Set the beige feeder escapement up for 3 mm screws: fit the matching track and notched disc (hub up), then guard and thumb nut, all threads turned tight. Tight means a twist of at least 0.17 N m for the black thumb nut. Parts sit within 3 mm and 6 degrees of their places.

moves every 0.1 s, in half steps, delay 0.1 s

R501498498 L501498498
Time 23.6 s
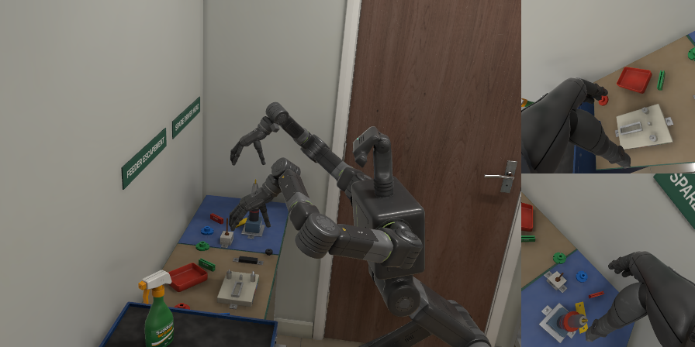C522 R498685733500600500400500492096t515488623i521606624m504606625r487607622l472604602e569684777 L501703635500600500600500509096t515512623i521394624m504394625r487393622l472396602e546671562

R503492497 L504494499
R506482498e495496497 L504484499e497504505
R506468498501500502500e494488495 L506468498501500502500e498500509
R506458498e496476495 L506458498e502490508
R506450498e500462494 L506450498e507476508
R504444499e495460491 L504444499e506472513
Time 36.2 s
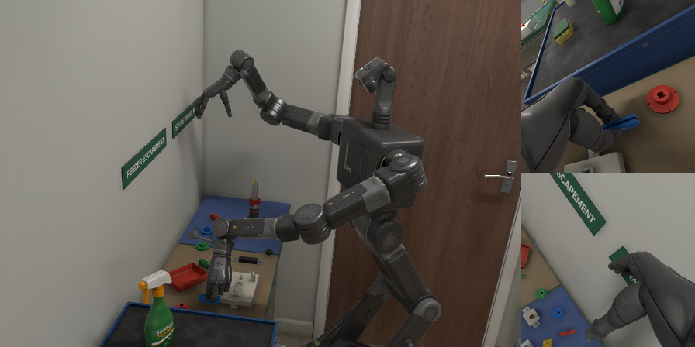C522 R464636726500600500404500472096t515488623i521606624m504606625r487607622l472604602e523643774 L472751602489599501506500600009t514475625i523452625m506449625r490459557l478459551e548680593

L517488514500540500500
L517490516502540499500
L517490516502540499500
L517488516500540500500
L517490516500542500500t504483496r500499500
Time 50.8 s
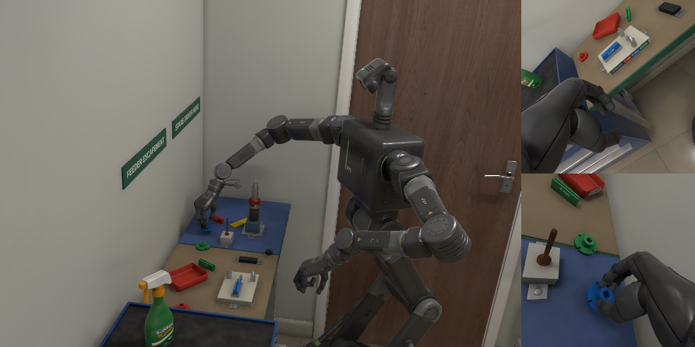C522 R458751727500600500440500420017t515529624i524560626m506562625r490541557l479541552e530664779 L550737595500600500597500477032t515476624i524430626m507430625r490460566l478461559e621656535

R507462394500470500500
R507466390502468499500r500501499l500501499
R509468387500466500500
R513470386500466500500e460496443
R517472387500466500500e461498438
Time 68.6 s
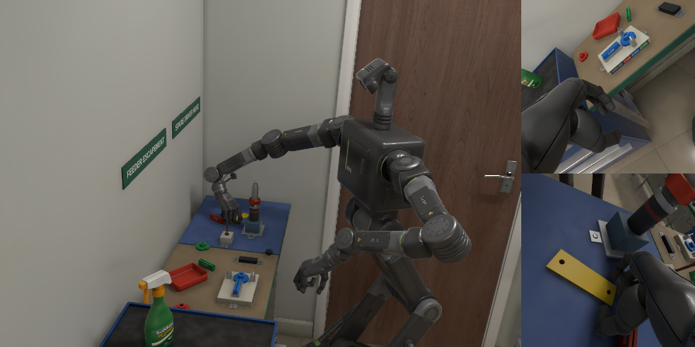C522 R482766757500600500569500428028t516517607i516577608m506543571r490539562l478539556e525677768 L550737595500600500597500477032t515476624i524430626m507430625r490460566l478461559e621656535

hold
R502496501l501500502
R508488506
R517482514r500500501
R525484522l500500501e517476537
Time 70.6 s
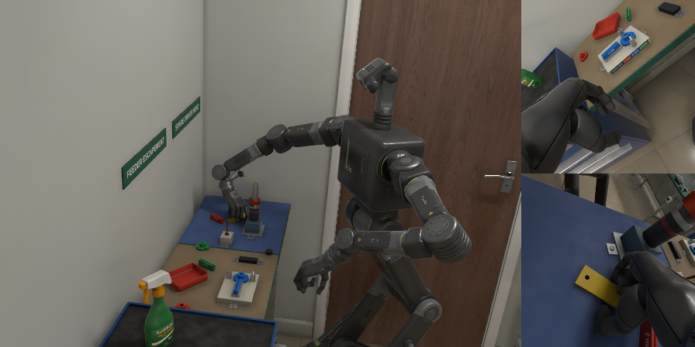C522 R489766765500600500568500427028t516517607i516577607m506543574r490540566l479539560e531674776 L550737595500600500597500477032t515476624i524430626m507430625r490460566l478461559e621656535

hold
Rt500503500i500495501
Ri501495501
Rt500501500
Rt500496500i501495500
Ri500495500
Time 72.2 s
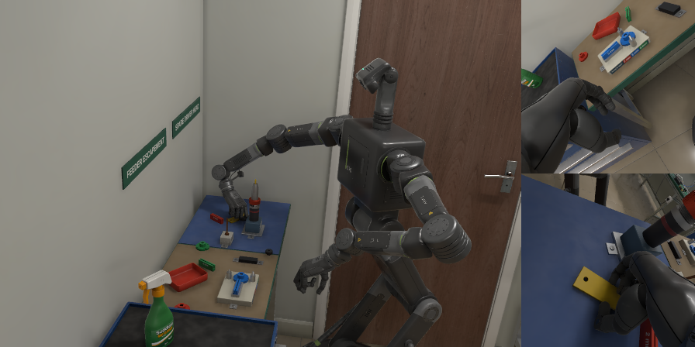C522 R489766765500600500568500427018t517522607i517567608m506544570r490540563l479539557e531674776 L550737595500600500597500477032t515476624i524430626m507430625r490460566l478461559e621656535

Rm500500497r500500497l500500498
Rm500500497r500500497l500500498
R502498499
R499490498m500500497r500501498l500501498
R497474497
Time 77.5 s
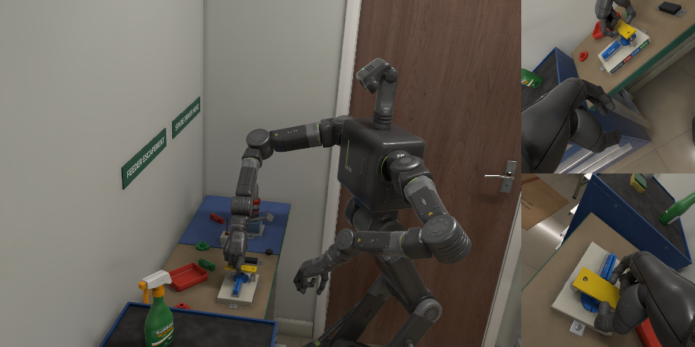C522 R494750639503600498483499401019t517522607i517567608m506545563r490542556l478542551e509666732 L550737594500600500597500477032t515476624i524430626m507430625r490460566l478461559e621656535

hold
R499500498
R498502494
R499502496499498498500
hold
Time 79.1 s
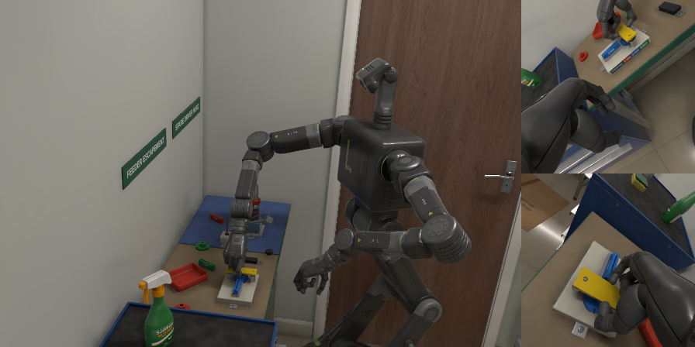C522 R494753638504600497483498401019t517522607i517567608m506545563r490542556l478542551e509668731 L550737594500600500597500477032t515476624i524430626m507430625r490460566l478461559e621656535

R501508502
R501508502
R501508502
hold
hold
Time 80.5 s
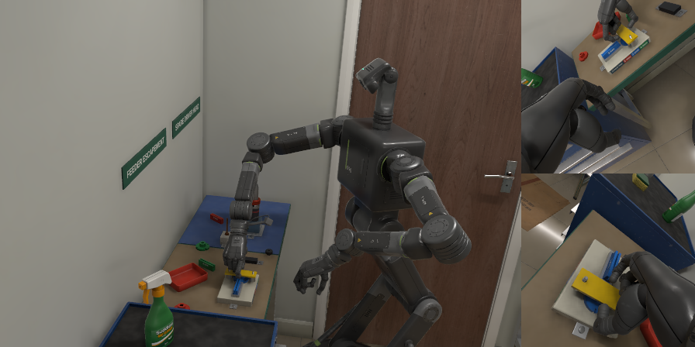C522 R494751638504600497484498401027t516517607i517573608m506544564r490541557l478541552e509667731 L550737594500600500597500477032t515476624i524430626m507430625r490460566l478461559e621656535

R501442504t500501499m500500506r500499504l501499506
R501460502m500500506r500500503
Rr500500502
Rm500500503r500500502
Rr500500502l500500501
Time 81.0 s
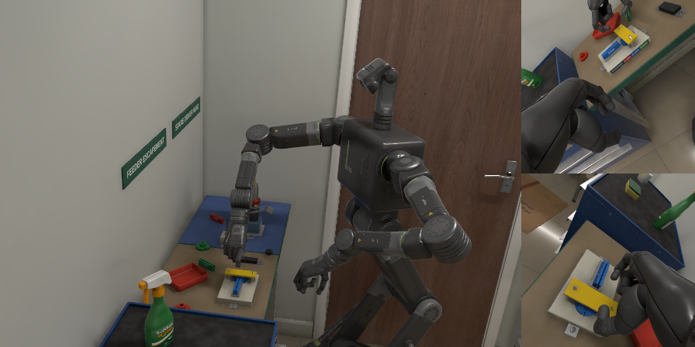C522 R494742638504600497483498401028t516517606i516576608m506544574r490540564l479540559e508662733 L550737594500600500597500477032t515476624i524430626m507430625r490460566l478461559e621656535

Rr500500502
Rt500500501i500501502m500500501
Rt501496508i500507510m499501512
Rt502487515i502518516m498514535
Rt498477515i504524513m499537546
Rt499476508i507519505m501557535r500500501
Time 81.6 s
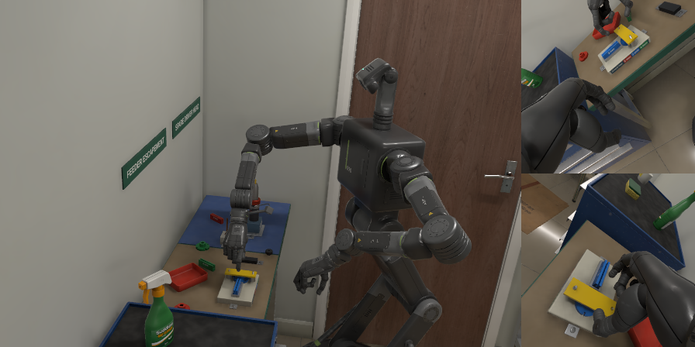C522 R494742638504600497483498401059t517504622i518597625m505558611r490540565l479540559e508662733 L550737594500600500597500477032t515476624i524430626m507430625r490460566l478461559e621656535

Rt499485502i506508500m502546515
Rt499493499i503502499m501527502
Ri501501500
Rm500504499
R496496509501502502500t500504501i501496500m500496499
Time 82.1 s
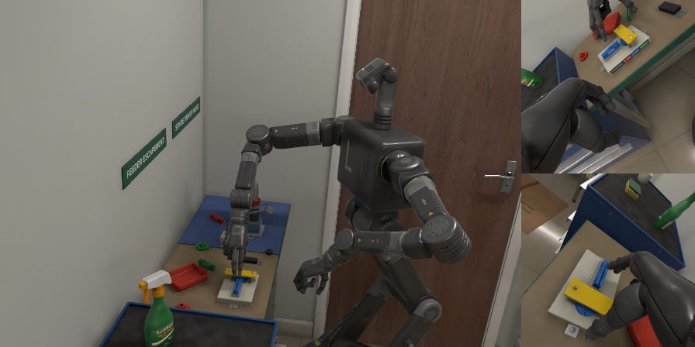C522 R494742638504600497483498401096t515488623i523605625m506606626r490540566l479540559e508662733 L550737594500600500597500477032t515476624i524430626m507430625r490460566l478461559e621656535

R486494523501508502500t500510502i500489501m500489500
R475492545503516503500t500512501i500486500m500488500
R468488568504524505500t500513500i500488500m500488500
R475488584504530505500t500510500i500489500m500488500
R489490593503534503500t500511500i500487500m500488500
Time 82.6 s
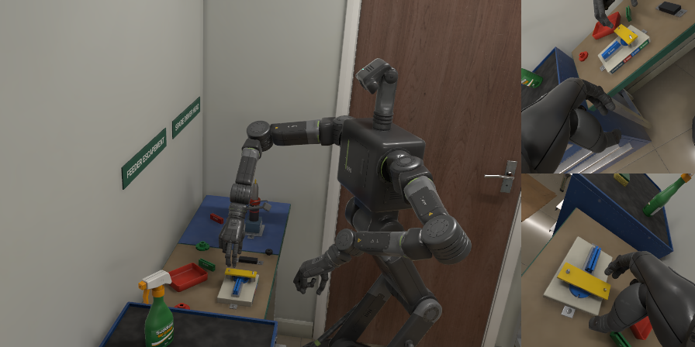C522 R488741650500600499468500405068t515505625i524586625m506589625r490540566l479540559e509659744 L550737594500600500597500477032t515476624i524430626m507430625r490460566l478461559e621656535

R512496592502536501500t500512500i500489500m500488500
R533500592500536500500t500510500i500495500m500495500
R551506589500536500500t500503500i500497500m500495500
R563512582500534500500t500502500i500499500e551526581
R572518577500532500500i500499500m500499500e552526570
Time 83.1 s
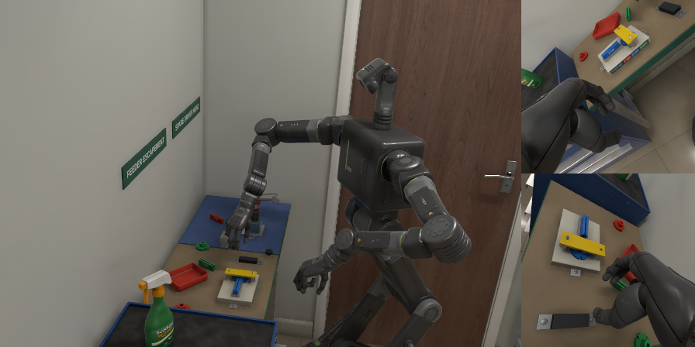C522 R497742673500600500441500420046t515516625i524576625m506577625r490540566l479540559e520665766 L550737595500600500597500477032t515476624i524430626m507430625r490460566l478461559e621656535

R575524572500532500500t500506499i500496499m500498499r500500498l500500499e553530562
R577526565500534500500t500500499i500499500m501500500r499500500l500499500e553532553
R576526559500532500500t500501500i500501500m500499500e548528542
R569524551500526500500r500500501l500500501
R550520537500518500500
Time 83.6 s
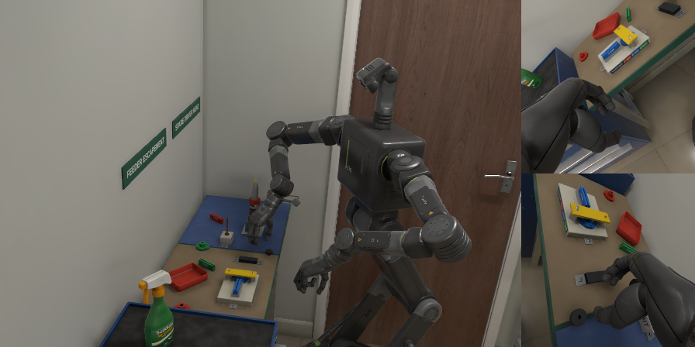C522 R516748689499600500421499439042t515518624i524575625m506576625r490540566l478539560e533672779 L550737595500600500597500477032t515476624i524430626m507430625r490460566l478461559e621656535

R531512522500510500500
R514506511
hold
hold
hold
hold
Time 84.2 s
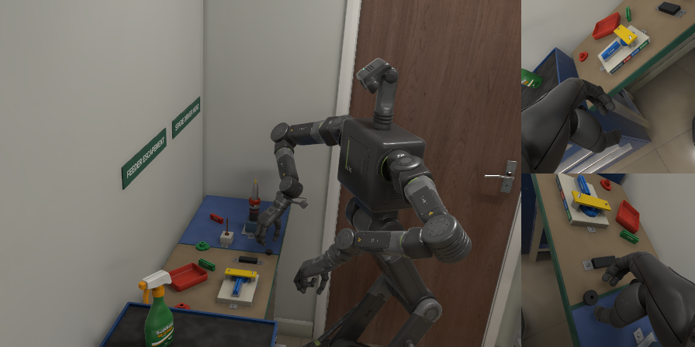C522 R520750692499600500418499442042t515519624i524575625m506575625r490540566l478539560e536673781 L550737595500600500597500477032t515476624i524430626m507430625r490460566l478461559e621656535

hold
R499500498
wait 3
R502518499
R504534499
R504542499501502498500
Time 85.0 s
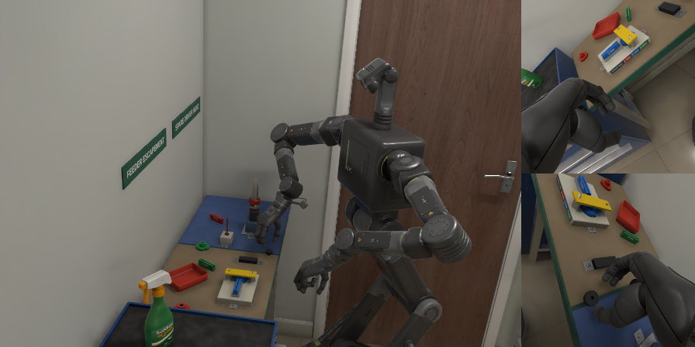C522 R520752692499600500418499442042t515519624i524575625m506575625r490540566l478539560e536675780 L550737595500600500597500477032t515476624i524430626m507430625r490460566l478461559e621656535

R502536499
R502532499
R500526500
R501516502
hold
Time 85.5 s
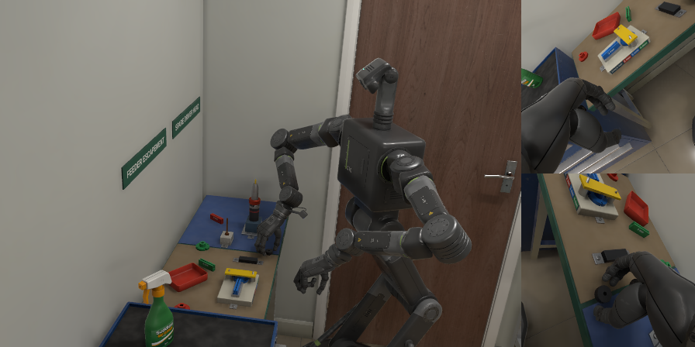C522 R521761692500600500418501443042t515519624i524575625m506575625r490540566l478539560e536680778 L550737595500600500597500477032t515476624i524430626m507430625r490460566l478461559e621656535

hold
Rt500503500i500498500m500498500
Rt500505500i500496500m500496500
Rt500505500i500496500m500496500
Rt500504500i500496500m500496500
Rt500504500i500496500m500496500
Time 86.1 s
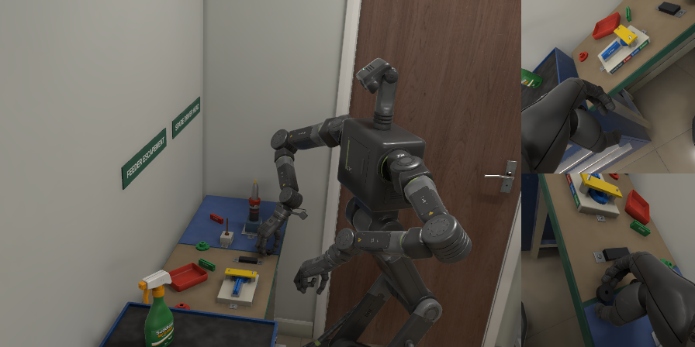C522 R521761692500600500418500443032t515524624i524571625m506571625r490540566l478539560e536680778 L550737595500600500597500477032t515476624i524430626m507430625r490460566l478461559e621656535

Rt500504500i500496500m500496500
Rt500504500i500496500m500496500
Rt500504500i500496500m500496500
Rt499505500i500496500m500496500
Rt500499500i500501500m500496500
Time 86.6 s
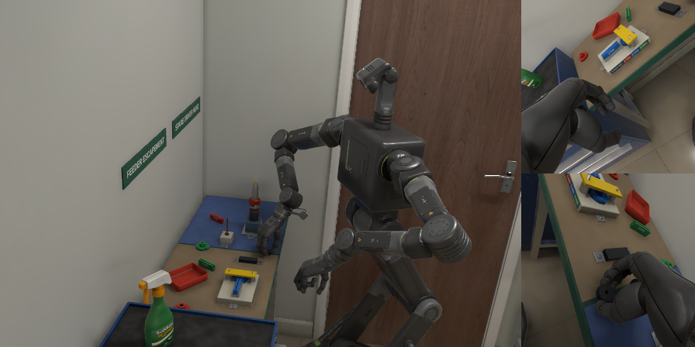C522 R521761692500600500418500443023t515528625i524566626m506565625r490540566l478539560e536679778 L550737595500600500597500477032t515476624i524430626m507430625r490460566l478461559e621656535

Rt500503499i500499500m501500500
Rt501508498i499497499m500499499r500501499l501500499
Rt501511498i499495499m500498499r500500497l501500497
Rt501509498m500496499
Rr500500497l501500497
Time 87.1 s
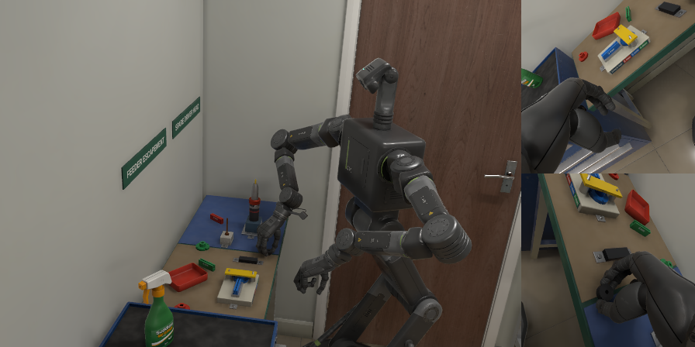C522 R521761692500600500418500443021t515530625i523566626m506565625r490540564l479539557e536679778 L550737595500600500597500477032t515476624i524430626m507430625r490460566l478461559e621656535

Ri500495499r500500497
Rm500496498r500500497l500500498
Rr500500497l500500498
hold
Rr500501497l500501498
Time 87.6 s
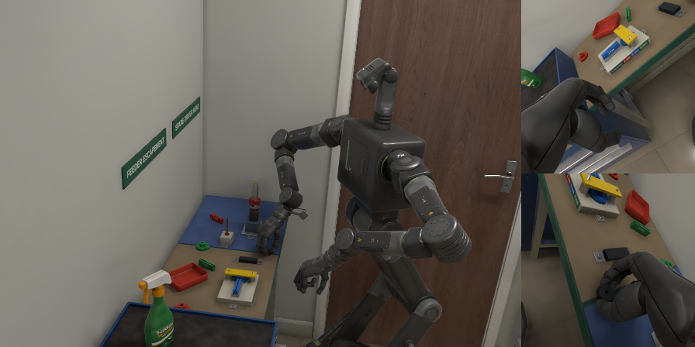C522 R521761692500600500418500443021t515529625i524566626m506565625r490540560l479539554e536679778 L550737595500600500597500477032t515476624i524430626m507430625r490460566l478461559e621656535

R498488499
R498466499
R482446495r499501498l500501498e487470506
R458436485e477462498
R436434475500498500500e469462488
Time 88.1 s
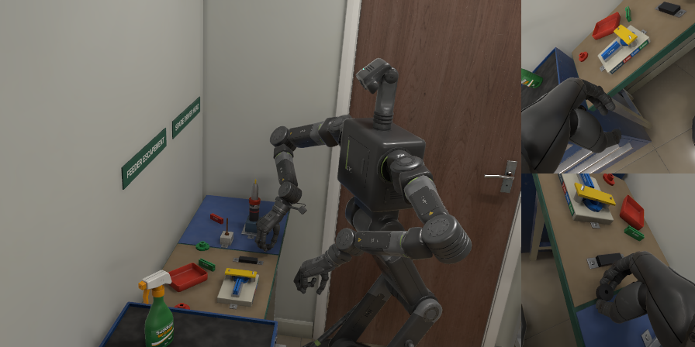C522 R517752691500600500418500443021t515529625i524566626m506565625r490541556l478541551e534675779 L550737595500600500597500477032t515476624i524430626m507430625r490460566l478461559e621656535

R422432467r500502499l500501499e465464481
R413434465e461464474
R410434464e460464470
R413436459e460468464
R413438452e459468458
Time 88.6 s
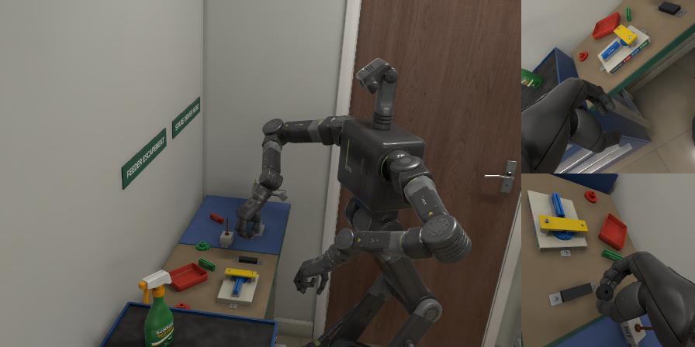C522 R496735681500600500418500442021t515529625i524566626m506565625r490543555l478542550e524666772 L550737595500600500597500477032t515476624i524430626m507430625r490460566l478461559e621656535

R421446442499500502500
R427454429
R444468414
R470488403500498500500t501509498i499495499
R505508401t502510497i499494498m500495498e469516407
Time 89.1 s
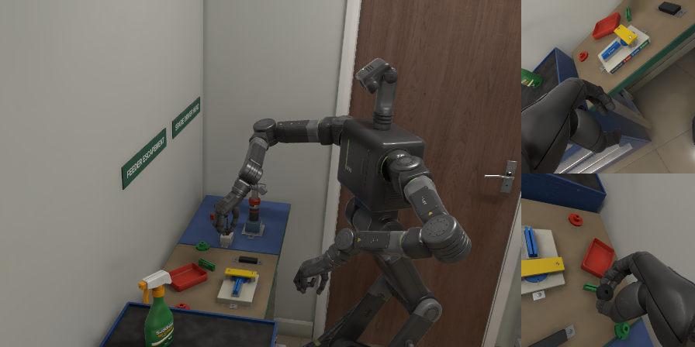C522 R479726662500600500419500442021t515529625i524566626m506565625r490543556l478542550e513663753 L550737594500600500597500477032t515476624i524430626m507430625r490460566l478461559e621656535

R540522407498498501500t502512497e480526416
R569532424496500501500e492534436
R587538439e499542448
R590540451497500503500t501511497e505546453
R588542458497500503500e508546456
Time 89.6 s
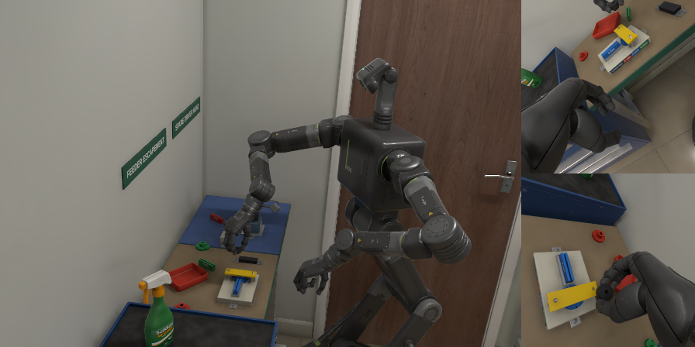C522 R496734642499600498419498441021t516530624i524566625m507564625r490543556l478542550e511672736 L550737594500600500597500477032t515476624i524430626m507430625r490460566l478461559e621656535

R568544468496500501500
R539544483
R513534496
hold
hold
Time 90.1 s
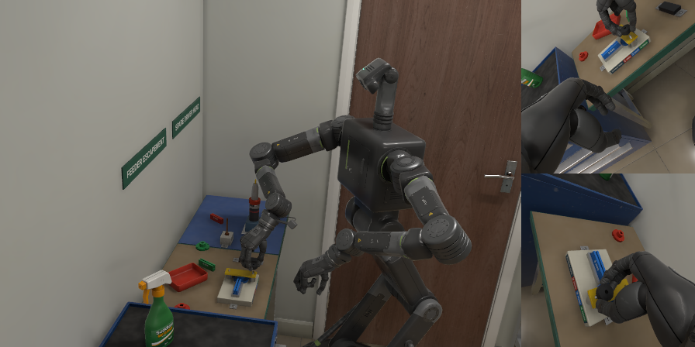C522 R505743637499600497419497441021t516530624i524566625m507564625r490543556l478542550e513679731 L550737594500600500597500477032t515476624i524430626m507430625r490460566l478461559e621656535

R501498502
hold
hold
hold
R501498504
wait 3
R499504504499500498500
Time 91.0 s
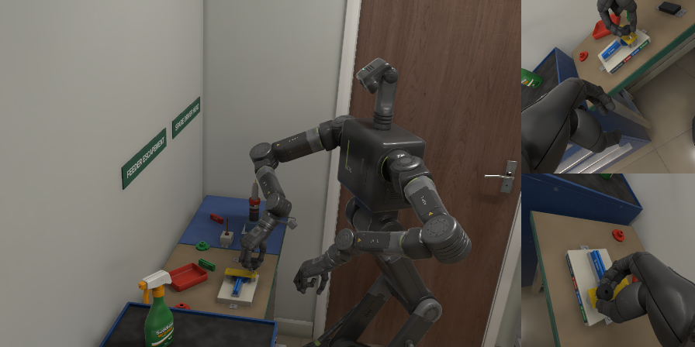C522 R505743637499600497419497441021t516530624i524566625m507564625r490543556l478542550e513679731 L550737594500600500597500477032t515476624i524430626m507430625r490460566l478461559e621656535

R499508504501500496500
R499508504
hold
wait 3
R502500501498498501500
R501502502
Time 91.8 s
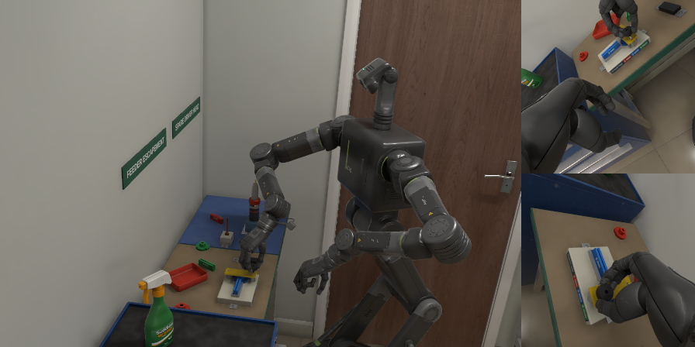C522 R505745638501600497419499441021t516530624i524566625m507564625r490543556l478542550e513680731 L550737594500600500597500477032t515476624i524430626m507430625r490460566l478461559e621656535

R501506502498500501500
R501508502
R501508502
R501506502
R501506502
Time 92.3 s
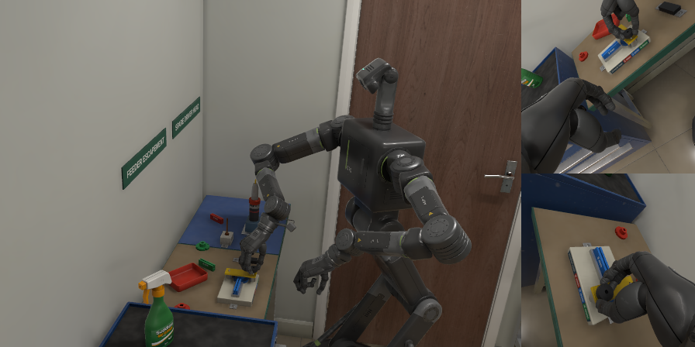C522 R505747638501600496419498441021t516530624i524566625m507564625r490543556l478542550e514681732 L550737594500600500597500477032t515476624i524430626m507430625r490460566l478461559e621656535

R501504502
R501502502
hold
hold
R501502502499544498500e509522468
R501502502501582496500t500508498i499495499m499497499
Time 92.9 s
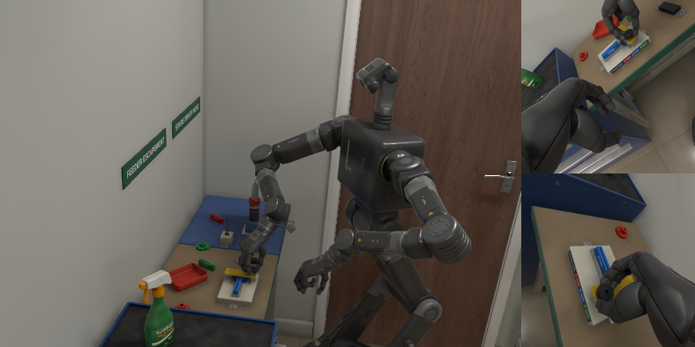C522 R505748638500600496418498443021t516529624i524566625m507564624r490543556l478542550e515683730 L550737594500600500597500477032t515476624i524430626m507430625r490460566l478461559e621656535

R501502502501568498500t500503500i500499500m500499500
R501502502t501500500i500501500m500501500
R501502504500506500500t501499500i500502500
Rt501498500i500502500m500502500
Rt501498500i500503500m500503500
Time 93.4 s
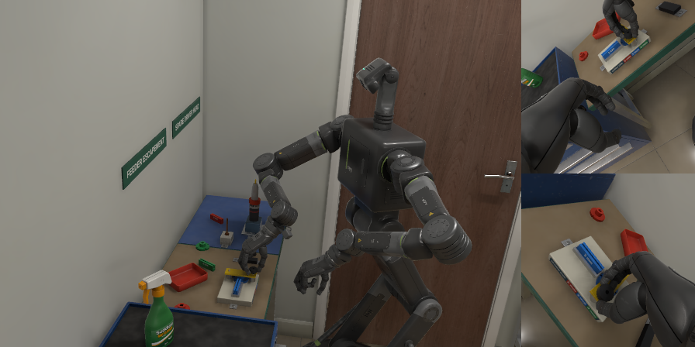C522 R505748638501600496403500477024t515528625i524567625m506566625r490543556l478542550e517688724 L550737594500600500597500477032t515476624i524430626m507430625r490460566l478461559e621656535

Rt501497500i500503500m500503500
R500498500m500501500
R501496502t500498500i499500500m500501500r500499502l500499501
R510494512504500501500r500498506l501498505
R516494520509500502500t499499500r500499504l500498504
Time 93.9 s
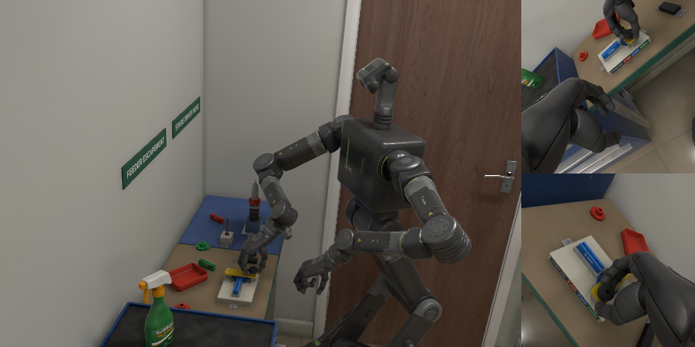C522 R505748638501600496403500477030t516525625i524570625m506569625r490542557l478541551e517688724 L550737594500600500597500477032t515476624i524430626m507430625r490460566l478461559e621656535

R500494523i500499500l501498505
R479498521r500498503l501499504
R471498500i499493499l501499502e493488496
R480498473i500498500r500499503l500500502
R499498452m500500501r500500502
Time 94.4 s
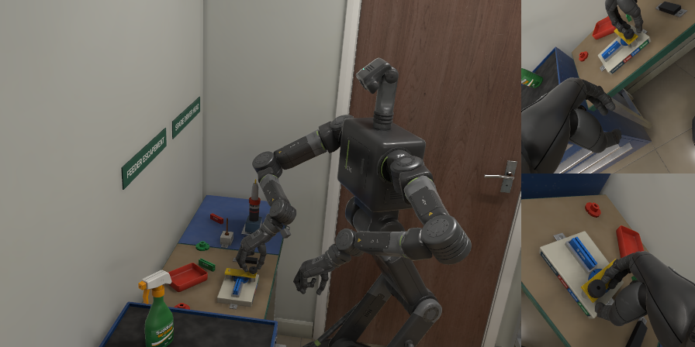C522 R503747640500600500403500477031t515524625i524569625m506570625r490539563l479539558e516686723 L550737595500600500597500476032t515476624i524430626m507430625r490460566l478461559e621656535

R519496451i500501500
R531496472t505505500r500500502
R534498503t504505500r500501501
R521500536t501502500r500501501
R503500553l501500501e494494543
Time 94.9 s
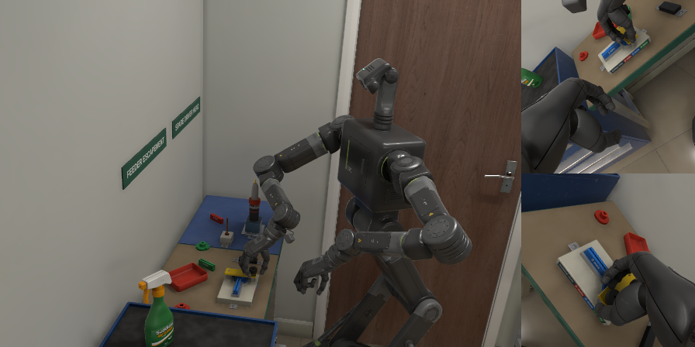C522 R508747634500600500403500476032t516525625i524570625m507572626r490540565l478539559e517688719 L550737594500600500597500477032t515476624i524430626m507430625r490460566l478461559e621656535

R482502553t499499500m499494498
R471502536m499492498
R471500502i499494499m500498499
R479498471i500498500
R499498452m500501500
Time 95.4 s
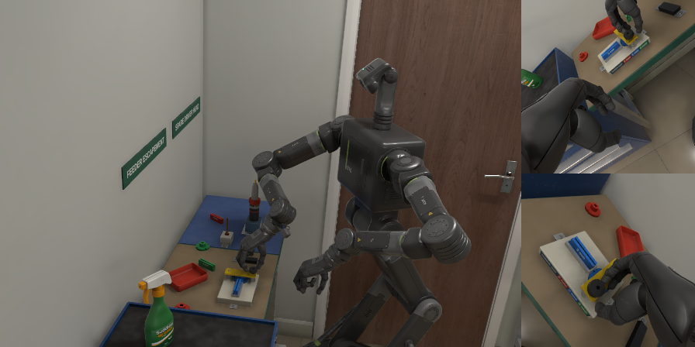C522 R503747640500600500403500477030t515524625i524569625m506568625r490541566l479539560e516686723 L550737595500600500597500476032t515476624i524430626m507430625r490460566l478461559e621656535

R518496453
R530496473t505505499e505504467
R534498503t504505499e503502495
R521500536t501501500e499502525
R503500553e496498545
